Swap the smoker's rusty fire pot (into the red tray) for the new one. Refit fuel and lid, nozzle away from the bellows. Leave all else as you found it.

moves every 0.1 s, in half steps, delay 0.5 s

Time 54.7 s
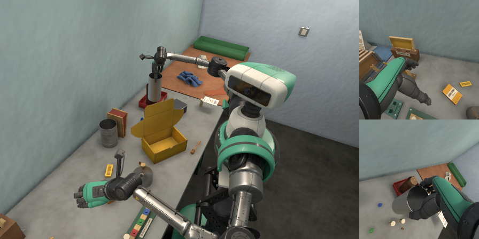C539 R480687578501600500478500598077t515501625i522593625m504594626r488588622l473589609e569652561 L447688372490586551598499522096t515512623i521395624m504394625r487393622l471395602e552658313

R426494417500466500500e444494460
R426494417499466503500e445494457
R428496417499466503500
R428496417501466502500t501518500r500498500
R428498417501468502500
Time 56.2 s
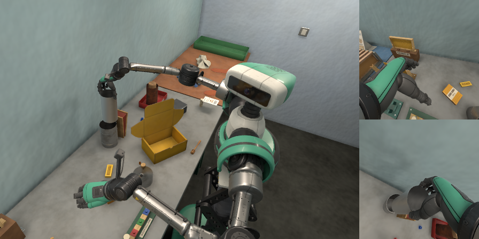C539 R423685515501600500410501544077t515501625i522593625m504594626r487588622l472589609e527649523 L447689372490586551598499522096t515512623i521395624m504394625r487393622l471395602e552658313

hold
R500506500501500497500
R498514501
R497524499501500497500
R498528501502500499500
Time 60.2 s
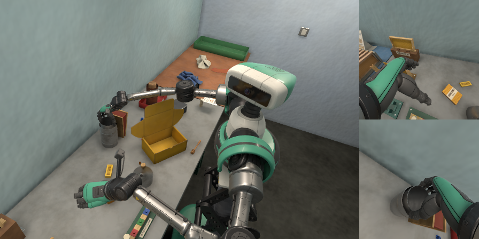C539 R420730513502600502408501540077t515501625i521593625m504594626r487588622l472589609e525669515 L447688372490585551598499522096t515512623i521395624m504394625r487393622l471395602e552658313

R501486502t501499500i500502500m500501500r500502500l500501500
R501468502t500499500i500502500m500502500r500503500l500502499
R503438505t500498500i500502500m500503500r500503500l500502499
R509420515t500495500i500506500m500506500r500507500l500507497
R526426545500508500500m500504500r500510500
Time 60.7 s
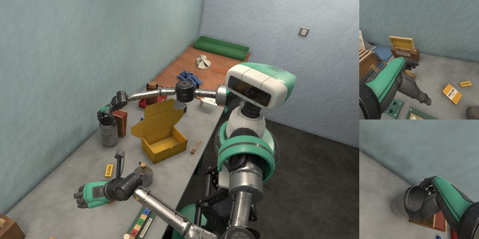C539 R420730513502600502408501540079t515500624i521593625m504594625r487588622l472590609e525669515 L447688372490585551598499522096t515512623i521395624m504394625r487393622l471395602e552658313

R540448576498516501500t500497500
R549472596498518501500l499507497
R553488603499518498500
R553498603499518498500
R553498603500518500500l500502499
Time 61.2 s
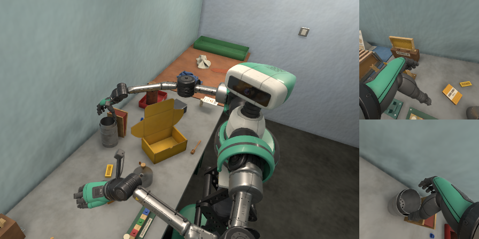C539 R421718515502600502409501541089t515495624i522600625m504600625r487595622l473592608e526664520 L447689372490585551598499522096t515512623i521395624m504394625r487393622l471395602e551658313

R553498603500518500500
R553496603500518500500
R553496603498518501500
R553498603500518500500
R552498602500518500500
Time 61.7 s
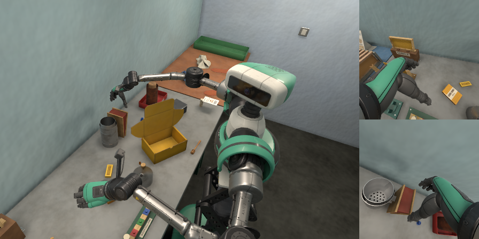C539 R434712540502600501417501555092t515493624i522601625m504600625r487601622l472600605e537660539 L447688373490585551598499522096t515512623i521395624m504394625r487393622l471395602e552658313

R550496603500520500500
R551496604500520500500
R553496603500518500500
R553498603500518500500
R553498603500518500500
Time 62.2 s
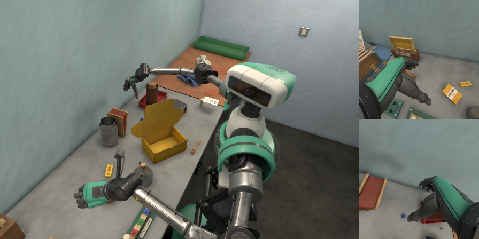C539 R448712567501600501427500568092t515493624i522601625m504600625r487601622l472601604e550660551 L447688372490585551598499522096t515512623i521395624m504394625r487393622l471395602e552658313

R553500603501520502500
R552500602501522502500
R548506594500522500500
R543512584500518500500
R529516557501510502500
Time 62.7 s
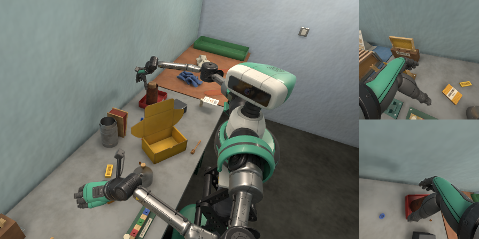C539 R462711595501600500440501580092t515493624i522601625m504600625r487601622l472601604e560660557 L447688372490585551598499522096t515512623i521395624m504394625r487393622l471395602e552658313

R514516531501506502500
R505512511
hold
hold
hold
